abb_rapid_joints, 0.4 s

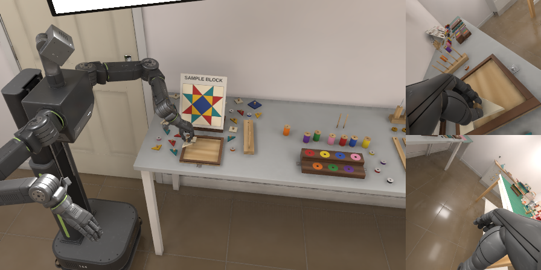R joints 103 114 -89 118 -99 68 -164, 356 -522 219, 0 0 -100, 98 -21 0, 81, tips 13 -10 103, 18 89 104, 3 90 105, -11 90 102, -24 88 86. L joints 79 39 -94 105 42 -75 84, 558 128 73, -1 0 -100, -99 -16 1, 4, tips 13 -31 105, 20 -49 106, 5 -46 105, -8 -35 49, -18 -34 45. Torso joints 738. Base. Camera 845 -1132 1200, -12 75 -65, 99 15 -1
T_ROB_R: MoveAbsJ [102.7,114.2,-88.7,117.7,-98.6,68.1,-163.8], vmax, fine, tool0;
T_ROB_R: g_MoveTo 80.6;
T_ROB_R: Set_thumb [12.6,-10.4,103.3];
T_ROB_R: Set_index [17.7,89.0,104.3];
T_ROB_R: Set_middle [3.3,89.6,105.3];
T_ROB_R: Set_ring [-10.5,89.9,102.2];
T_ROB_R: Set_little [-23.7,87.9,85.7];
T_ROB_L: MoveAbsJ [79.3,39.1,-94.3,105.2,42.0,-74.8,84.0], vmax, fine, tool0;
T_ROB_L: g_MoveTo 3.9;
T_ROB_L: Set_thumb [13.1,-31.2,104.6];
T_ROB_L: Set_index [20.2,-48.9,106.0];
T_ROB_L: Set_middle [4.8,-46.5,105.0];
T_ROB_L: Set_ring [-8.5,-35.4,49.3];
T_ROB_L: Set_little [-18.3,-34.1,44.9];
Set_torso [738.2];
Set_base [0.0,0.0,0.0];

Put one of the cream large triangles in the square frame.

T_ROB_R: MoveAbsJ [102.7,114.2,-88.6,117.6,-98.5,68.3,-163.9], vmax, fine, tool0;
T_ROB_R: Set_thumb [12.5,-10.3,103.3];
T_ROB_L: MoveAbsJ [82.1,37.2,-100.0,102.4,42.0,-74.4,91.1], vmax, fine, tool0;
T_ROB_L: g_MoveTo 0.0;
T_ROB_L: Set_thumb [13.7,-38.0,102.5];
T_ROB_L: Set_index [19.4,-44.3,104.4];
T_ROB_L: Set_middle [4.5,-43.6,103.4];
T_ROB_L: Set_ring [-8.3,-35.4,49.7];
T_ROB_L: Set_little [-17.8,-34.0,45.4];
Set_torso [737.3];
Set_base [0.0,0.1,0.0];
